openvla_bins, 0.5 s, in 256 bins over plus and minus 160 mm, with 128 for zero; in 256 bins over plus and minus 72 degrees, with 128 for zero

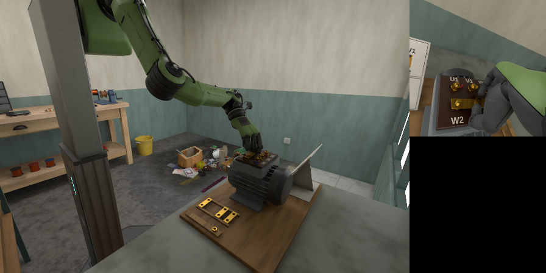R 174 61 684, 16 96 25, 30 19 -93, 9, tips 17 30 107, 18 64 107, 6 43 73, -10 41 65. Base. Camera 469, -1 -95 -32

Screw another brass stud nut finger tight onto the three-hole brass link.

129 128 127 111 31 110 3 128 132 128 128 123 128 128 128 129 128 127 129 128 128 128
